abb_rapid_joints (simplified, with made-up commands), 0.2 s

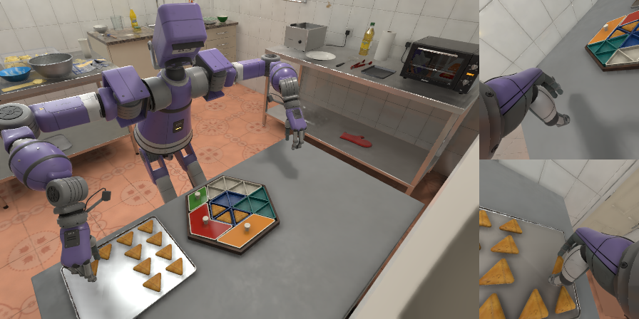R joints 81 99 -72 112 58 -47 56, 429 -497 941, 1 2 -100, 89 -45 0, 31, tips 15 14 125, 15 76 126, 6 44 67, -10 41 59. L joints 93 88 -66 126 78 -56 21, 439 299 1008, 0 0 -100, -94 35 0, 50, tips 15 -15 125, 24 -79 126, 7 -79 125, -10 -40 66. Torso joints 434. Base. Camera 949 -449 1602, -58 53 -62, 66 75 2
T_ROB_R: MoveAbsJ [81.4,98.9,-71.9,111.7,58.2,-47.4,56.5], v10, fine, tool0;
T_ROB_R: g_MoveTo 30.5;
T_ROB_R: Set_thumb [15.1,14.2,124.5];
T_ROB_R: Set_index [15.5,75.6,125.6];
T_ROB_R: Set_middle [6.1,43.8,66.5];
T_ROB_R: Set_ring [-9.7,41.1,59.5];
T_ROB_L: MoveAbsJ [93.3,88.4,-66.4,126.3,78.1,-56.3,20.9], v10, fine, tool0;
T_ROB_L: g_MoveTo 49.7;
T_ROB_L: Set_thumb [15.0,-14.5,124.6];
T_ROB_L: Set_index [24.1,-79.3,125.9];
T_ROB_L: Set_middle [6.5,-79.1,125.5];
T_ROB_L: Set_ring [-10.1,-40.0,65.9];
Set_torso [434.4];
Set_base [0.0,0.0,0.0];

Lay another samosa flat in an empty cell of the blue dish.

T_ROB_R: MoveAbsJ [83.9,99.2,-71.1,117.6,60.7,-48.7,54.9], v300, fine, tool0;
T_ROB_R: g_MoveTo 15.5;
T_ROB_R: Set_thumb [15.2,18.6,123.6];
T_ROB_R: Set_index [16.0,70.3,124.8];
T_ROB_R: Set_middle [6.0,43.7,66.9];
T_ROB_R: Set_ring [-9.7,40.6,59.8];
T_ROB_L: MoveAbsJ [93.3,88.3,-66.4,126.3,78.1,-56.4,20.9], v10, fine, tool0;
T_ROB_L: g_MoveTo 49.4;
T_ROB_L: Set_thumb [15.1,-14.3,124.6];
T_ROB_L: Set_index [24.1,-79.4,125.9];
T_ROB_L: Set_middle [6.2,-79.0,125.4];
T_ROB_L: Set_ring [-10.1,-39.9,65.9];
Set_base [-0.1,0.0,0.0];
